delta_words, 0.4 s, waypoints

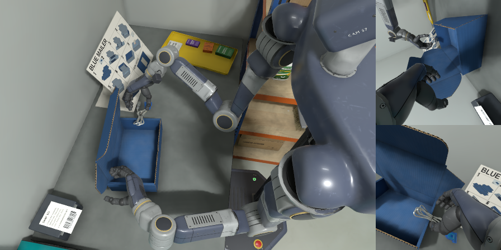R -183 819 583, -3 93 -37, -100 -2 2, 49, tips 15 15 124, 21 79 125, 4 78 125, -12 79 122, -27 81 110. L -226 788 255, -93 32 17, -18 0 -98, 59, tips 15 -10 125, 21 -84 125, 4 -84 125, -13 -85 122, -27 -87 109. Base. Camera 1760, 1 85 52, 100 -1 0

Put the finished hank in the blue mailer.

R left 1 down 34 away 34 tipnear 8 tipright 1 open 1t500500500i500500500m500500499r500500500l500500500 L away 1 tipaway 0t500500500i500500500m500500500r500500500l500500500 B500500500
